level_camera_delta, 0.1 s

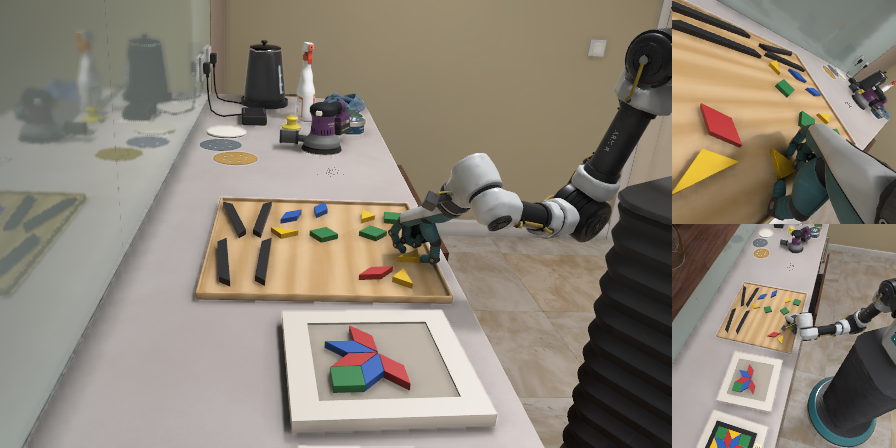R 185 540 1142, 0 100 1, -70 0 71, 23, tips 16 20 106, 17 74 107, 6 44 74, -10 40 66, -22 39 59. Base. Camera 548, 2 38 92, 100 -6 0

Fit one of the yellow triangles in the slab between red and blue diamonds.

R500502500500500500501t500500500i500500500m500500500r500500500l500500500 B500500500
